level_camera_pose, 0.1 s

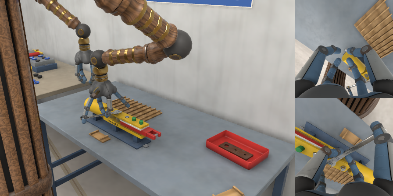R -211 603 1256, 4 100 3, -56 -1 83, 12, tips 0 -15 178, 117 -7 177, 1 17 178, -129 0 171. L -353 527 1556, 0 100 0, 69 0 72, 34, tips 0 27 179, 27 0 179, 0 -27 179, -26 0 179. Base. Camera 735, 0 38 92, 100 0 0
R447651564504600503444499583012t500500500i500500500m500500500r500500500 L412632639500600500569500572034t500500500i500500500m500500500r500500500 B500500500

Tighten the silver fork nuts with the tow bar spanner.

R446651567504600504458498591000t500520487i499507501m499467477 Lt500501500
